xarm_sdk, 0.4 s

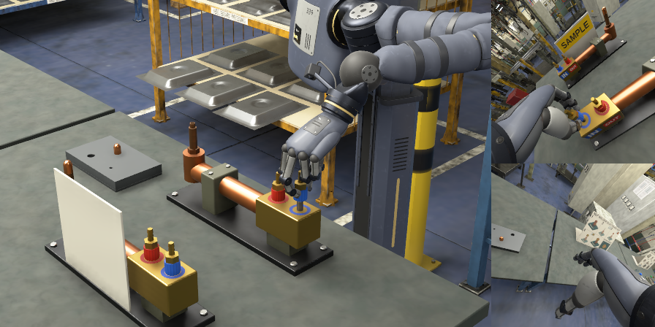R 474 -224 334, 0 0 -100, 100 0 0, 96, tips 15 -12 123, 21 106 124, 4 106 125, -13 107 122, -28 104 102. L 366 550 146, 5 0 -100, -95 -30 -5, 16, tips 15 -31 124, 24 -61 125, 6 -62 124, -10 -43 56, -22 -42 51. Camera 862 1681 822, -29 -84 -46, -94 34 -1
right.set_servo_cartesian([473.7, -224.3, 333.9, -179.9, 0.0, 90.0])
right.set_gripper_position(850)
right.move_thumb(14.9, -12.0, 123.1)
right.move_index(21.1, 105.6, 124.2)
right.move_middle(3.9, 106.3, 125.3)
right.move_ring(-12.5, 106.7, 121.6)
right.move_little(-28.2, 104.3, 102.2)
left.set_servo_cartesian([365.6, 550.4, 146.2, -177.1, -1.2, -72.3])
left.set_gripper_position(141)
left.move_thumb(15.2, -30.8, 124.1)
left.move_index(24.1, -61.0, 125.4)
left.move_middle(6.2, -62.4, 124.4)
left.move_ring(-10.4, -43.2, 56.1)
left.move_little(-21.8, -41.7, 51.0)

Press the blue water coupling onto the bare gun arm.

right.set_servo_cartesian([473.7, -224.2, 333.9, -179.9, 0.0, 90.0])
left.set_servo_cartesian([366.3, 550.0, 126.5, -176.9, -1.5, -72.3])
left.set_gripper_position(6)
left.move_thumb(19.2, -57.9, 114.1)
left.move_index(21.7, -46.5, 119.7)
left.move_middle(5.9, -50.7, 119.8)
left.move_ring(-10.5, -43.5, 55.9)
left.move_little(-21.4, -41.6, 51.0)
